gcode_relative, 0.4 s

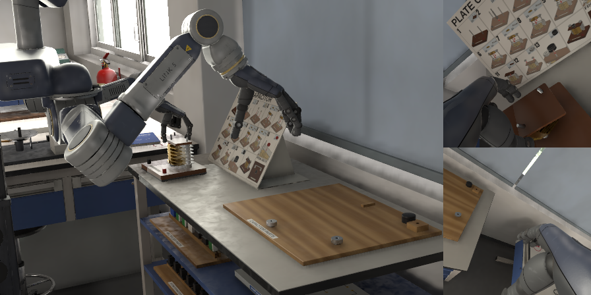R 401 -490 360, 0 0 -100, 97 -26 0, 96, tips 15 -12 123, 21 106 124, 4 106 125, -13 107 122, -28 104 102. L 559 541 123, -1 -1 -100, -100 -6 1, 70, tips 15 -4 124, 25 -89 126, 6 -88 125, -10 -42 60, -21 -39 55. Base. Camera -169 -1663 651, 37 90 -24, 92 -39 -5

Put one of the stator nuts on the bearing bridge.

T2 G91 G1 X0.1 Y-1.8 Z22.1 A0.0 B0.0 C0.0 S70.8
T2 M100 (index) -0.9 -0.1 -1.0
T2 M100 (ring) 0.1 2.4 4.2
T2 M100 (little) -0.5 0.1 1.1
